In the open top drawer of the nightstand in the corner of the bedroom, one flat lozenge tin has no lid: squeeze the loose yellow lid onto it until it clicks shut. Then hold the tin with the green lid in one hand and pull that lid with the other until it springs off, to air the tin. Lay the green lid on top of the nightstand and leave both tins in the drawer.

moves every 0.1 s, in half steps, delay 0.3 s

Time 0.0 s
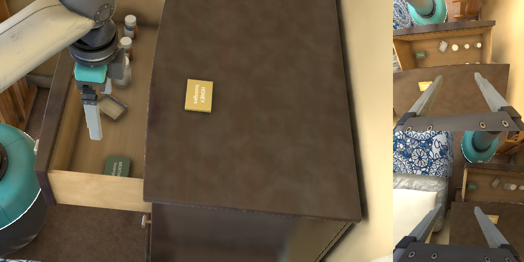C556 R476670366501600500507500600080e424622325 L490676475500600500506500600080e433627509

hold
L504506493500500497500
L513514479
L526526462499500492500
L539538444499500486500
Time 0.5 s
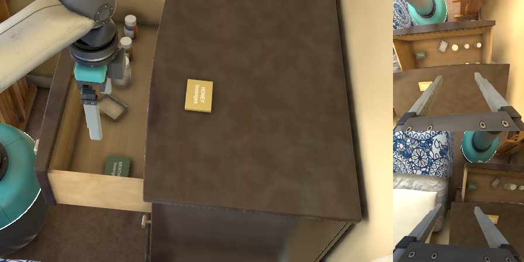C556 R476670366501600500507500600080e424622325 L491677475501600500506500600080e433627509

L547548432499500483500
L552552426497500482500
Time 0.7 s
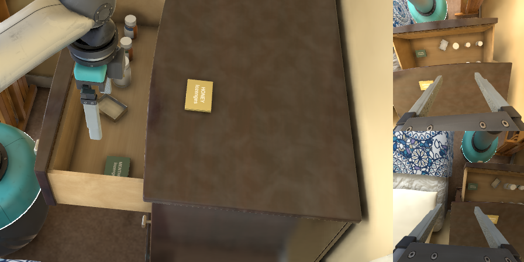C556 R476670366501600500507500600080e424622325 L493679471503600500506500600080e435628507

L553552424497500482500
L553554422499500480500e532516448
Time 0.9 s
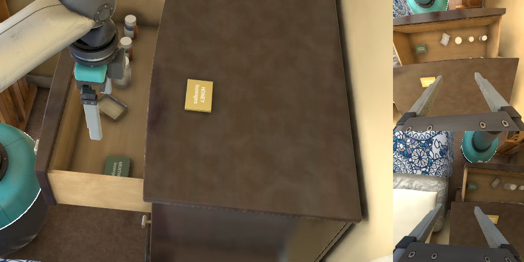C556 R476670366501600500507500600080e424622325 L498684464509600500506499600080e439630504

L553554422499498480500
L553554424499498480500
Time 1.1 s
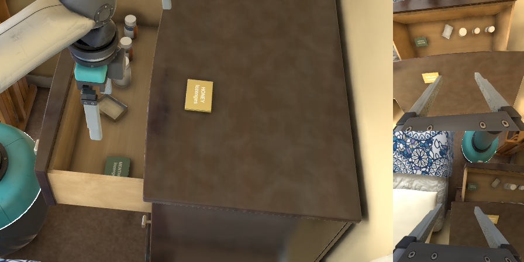C556 R476670366501600500507500600080e424622325 L504690456516599499506500600080e442632499

L553554424497500482500
L553554424496500480500
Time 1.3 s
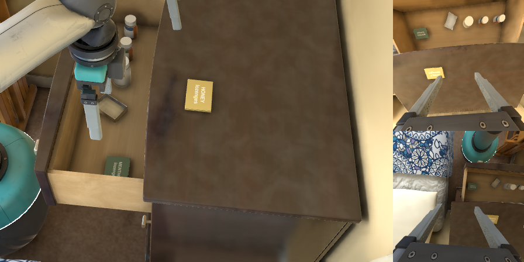C556 R476670366501600500507500600080e424622325 L510696447523597499505499600080e446634492

L553552424497500479500
L549550429499500480500
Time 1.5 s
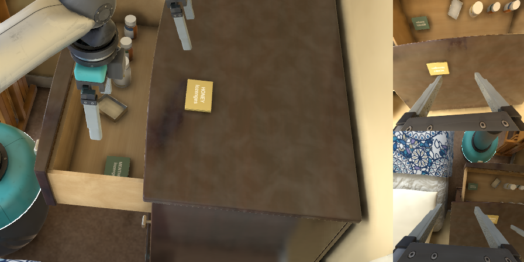C556 R476670366501600500507500600080e424622325 L516702439529596499505500600080e449637485

L540540442500500484500
L530528460499500489500
